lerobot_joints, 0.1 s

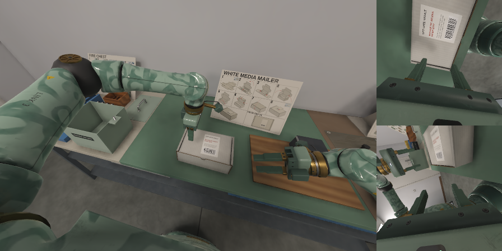R joints 34 64 -43 116 138 -63 39, 382 -158 1034, 1 89 -45, 0 -45 -89, 60. L joints 101 24 -103 96 121 -93 7, 474 87 1025, 3 0 -100, -100 4 -3, 60. Torso joints 384. Base. Head 14 46. Camera 129 20 1423, 68 17 -72, 25 -97 0
{"right_j1.pos": 33.5, "right_j2.pos": 64.0, "right_j3.pos": -42.5, "right_j4.pos": 115.6, "right_j5.pos": 137.7, "right_j6.pos": -62.8, "right_j7.pos": 38.7, "right_grip.pos": 55, "left_j1.pos": 100.9, "left_j2.pos": 24.2, "left_j3.pos": -103.4, "left_j4.pos": 95.9, "left_j5.pos": 120.8, "left_j6.pos": -93.4, "left_j7.pos": 6.7, "left_grip.pos": 55, "t1.pos": 384.5, "forward.pos": 0.0, "left.pos": 0.0, "turn_left.pos": 0.0, "pan.pos": 14.4, "tilt.pos": 45.7}

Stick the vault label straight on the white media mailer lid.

{"right_j1.pos": 33.6, "right_j2.pos": 63.9, "right_j3.pos": -42.5, "right_j4.pos": 115.6, "right_j5.pos": 137.7, "right_j6.pos": -62.8, "right_j7.pos": 38.8, "right_grip.pos": 55, "left_j1.pos": 102.0, "left_j2.pos": 33.2, "left_j3.pos": -104.0, "left_j4.pos": 103.8, "left_j5.pos": 120.4, "left_j6.pos": -94.0, "left_j7.pos": 5.8, "left_grip.pos": 56, "t1.pos": 384.5, "forward.pos": 0.0, "left.pos": -0.1, "turn_left.pos": 0.0, "pan.pos": 14.3, "tilt.pos": 45.8}
